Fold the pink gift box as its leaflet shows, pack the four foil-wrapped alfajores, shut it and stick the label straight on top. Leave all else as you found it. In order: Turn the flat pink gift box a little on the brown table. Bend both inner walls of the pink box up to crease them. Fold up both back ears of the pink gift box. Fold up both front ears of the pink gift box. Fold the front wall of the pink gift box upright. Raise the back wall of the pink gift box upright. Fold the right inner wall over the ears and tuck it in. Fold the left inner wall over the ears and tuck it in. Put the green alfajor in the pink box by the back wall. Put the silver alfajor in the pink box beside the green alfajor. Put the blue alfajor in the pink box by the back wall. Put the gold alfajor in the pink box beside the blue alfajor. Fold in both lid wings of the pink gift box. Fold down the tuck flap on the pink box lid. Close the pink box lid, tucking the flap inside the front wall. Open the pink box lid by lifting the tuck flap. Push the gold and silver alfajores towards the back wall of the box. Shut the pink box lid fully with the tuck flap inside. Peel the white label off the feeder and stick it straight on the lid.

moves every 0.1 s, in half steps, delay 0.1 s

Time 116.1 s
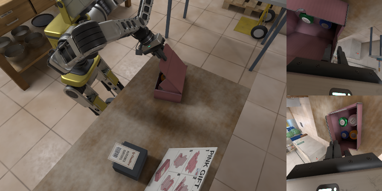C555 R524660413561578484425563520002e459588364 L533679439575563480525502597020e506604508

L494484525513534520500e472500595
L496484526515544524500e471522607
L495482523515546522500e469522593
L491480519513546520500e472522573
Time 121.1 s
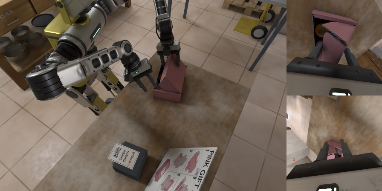C555 R505663369547586482412544483038e431599331 L535681422518595474593475474063e508607504

R490506456502478512500 L502502502502500514490
R493502479501488506500
hold
R500500500
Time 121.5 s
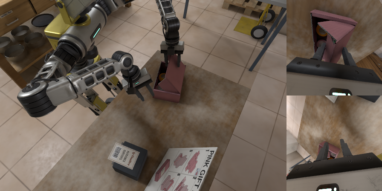C555 R502664361541591490411537472038e423609323 L536680422510596475595483474053e509610503

hold
L495506503
L489508505503498508500
L483512508504498513500
L481520507500500498500
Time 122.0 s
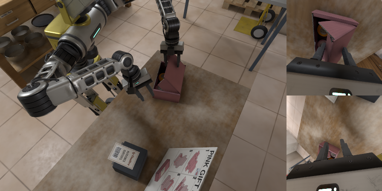C555 R503664361541591489411537472038e423609323 L535681423507597476596487474054e509610503

L481530507497500481500
L483536508494500471500
L485536506493500475507
L485526506500500500500
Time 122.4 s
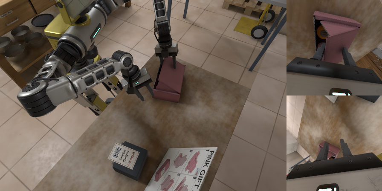C555 R502664361541591489411537472038e423609323 L532686423522594473592471475054e508608504

L485516506507500525516e508516497
L483512508508500531500e511522495
L483512508506500527514e508520497
L479512507507500523500
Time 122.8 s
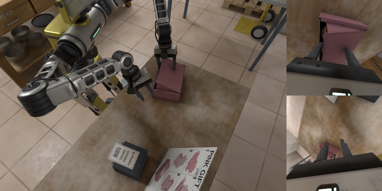C555 R503664361541591489411537472038e423608323 L529688424510596476595483474085e509609504

L479514507505500521509
L481514507505500519500
L485516506506500517500
L491522505
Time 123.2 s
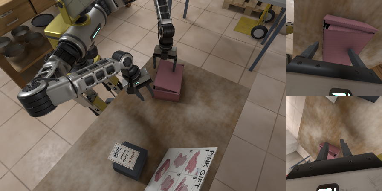C555 R503664361541591489411537472038e423609323 L525690425498598479596496473096e510613503

L493526503
L495522503501498504500
hold
hold
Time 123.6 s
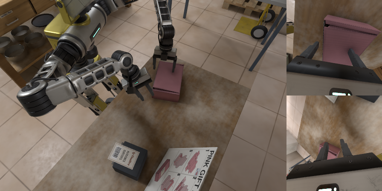C555 R502664361541590489411537472038e423609323 L525692425497598479597497474095e511614503

R502468498 L495486505
R504440501502504500538 L494458501503500505475
R507456507510522499500 L488456486500498484500
R510494512520542501500 L477478475499496462500
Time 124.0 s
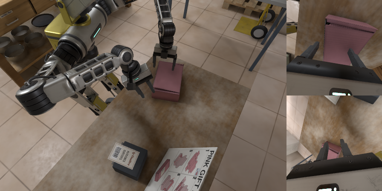C555 R503656362541591489411537475038e422607324 L524686425498598480597497475078e510612503

R516514512526552502500e526484514 L472494470500494454500
R518516513526554502500 L474496470500494456500
R516516514524554501500 L483502479499496464500
R516516516522556501500 L493508489498498473500e478472458
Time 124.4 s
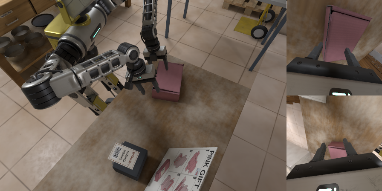C555 R506659364536593491409537517071e427604327 L519685419530593481591466478070e504599494

R518514517522556501500 L501508496e487486476
R516514516522554501500 Le495496491
R516514514522554501500 L500500500500500500500
R518512517520556501500 L500500500
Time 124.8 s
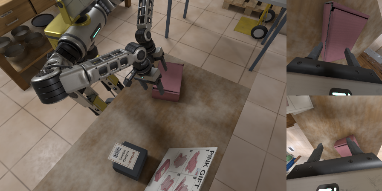C555 R510662368532595493424530558076e433602330 L518686418538590480588458479070e501595488

R518510517520556503500e527488520
R518510517520556503500e527488520
R520510517520556503500e527490520
R520510517518556503500
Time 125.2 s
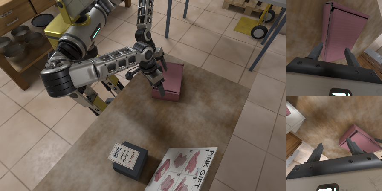C555 R514664371527596495455518587076e439600333 L518686418538590480588458479070e501595488

R518510517518556504500
R518510519518558504500
R520508517516558504500
R520508517516556504500
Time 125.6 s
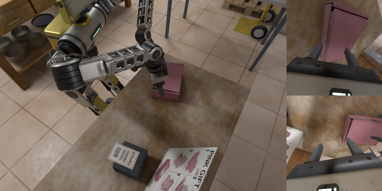C555 R517666375523597497490506599076e445599338 L518686418538590480588458479070e501595488

R520510519513556506500
R520510517513558506500
R518510517513558506500e526508518
R518510517513558506500e526510516
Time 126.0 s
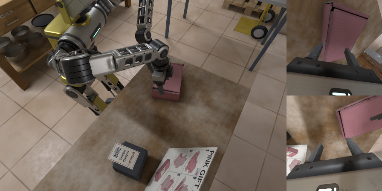C555 R522668379517599499537495593076e452599343 L518686418538590480588458479070e501595488

R518512517511558506500e525506520
R518512517509558505500
R516514514509558505500
R514516514509558507500
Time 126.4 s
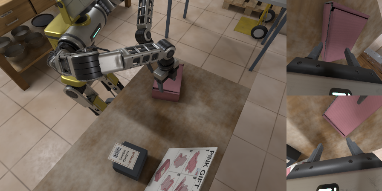C555 R525671382513599500569491572076e457600347 L518686418538590480588458479070e501595488

R514520512509558507500e524514516
R514520512509558507500e523522509
R510524512507558507500e521518511
R509526509507560509500
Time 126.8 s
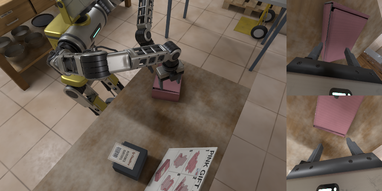C555 R529675385507600503595492530076e462603351 L518686418538590480588458479070e501595488

R507530507505560509500e519520509
R506534503505556509500e518526503
R504530503503544507500e512520502
R502520502501530504500
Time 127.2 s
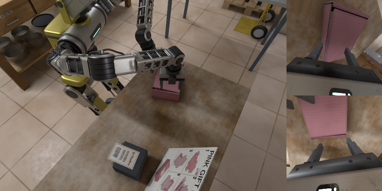C555 R530681386503600504600498492076e466607353 L518686418538590480588458479070e501595488

R500510500502516502500
hold
hold
hold
